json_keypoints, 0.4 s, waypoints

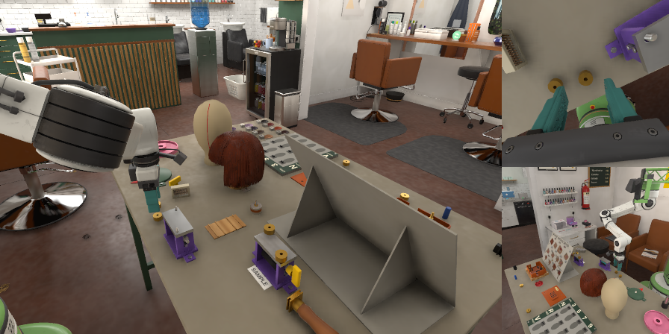R 532 364 66, 0 0 -100, 50 -87 0, 54. Base. Camera 975 -206 550, -24 84 -49, 96 28 1
{"arm": {"points": [531.7, 364.0, 185.5, 513.6, 395.9, 65.4, 550.8, 331.7, 65.6]}, "base": [0.0, 0.0, 0.000]}

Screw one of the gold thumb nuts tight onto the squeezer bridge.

{"arm": {"points": [533.3, 363.4, 135.2, 519.8, 387.7, 15.1, 547.9, 339.1, 15.3]}, "base": [-0.1, 0.0, 0.000]}
